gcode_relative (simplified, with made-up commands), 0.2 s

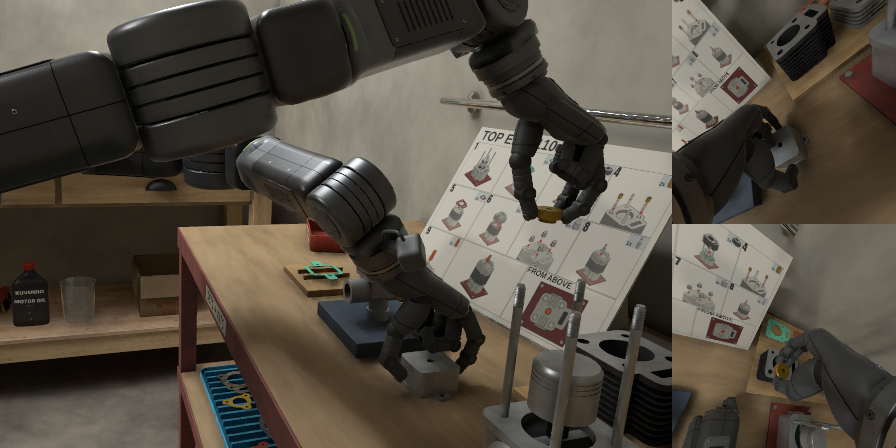R 733 -128 212, 0 0 -100, 100 -8 0, 19, tips 14 29 124, 24 62 125, 6 64 125, -10 43 55, -22 42 51. L 627 -111 16, 0 0 -100, -98 -19 0, 39, tips 15 -10 115, 15 -84 116, 6 -44 74, -10 -41 65, -22 -40 58. Base. Camera 390 -718 329, 19 96 -22, 98 -18 6

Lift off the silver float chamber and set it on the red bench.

T1 G91 G1 X0.0 Y0.0 Z0.0 A0.0 B0.0 C0.0 S4.0
T2 G91 G1 X-0.1 Y0.5 Z-0.4 A0.0 B0.0 C0.0 S39.2
T2 M100 (ring) 0.0 0.9 0.3
